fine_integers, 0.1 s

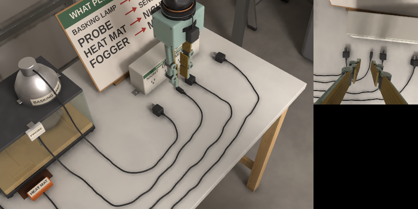R 810 -99 114, -2 2 -100, -3 -100 -2, 36. Camera 299 456 943, 46 -41 -79, -71 -70 -6
81025,-9864,11437,-31251,422,283,3608

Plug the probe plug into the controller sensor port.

82207,-11970,7637,-31378,562,53,3608
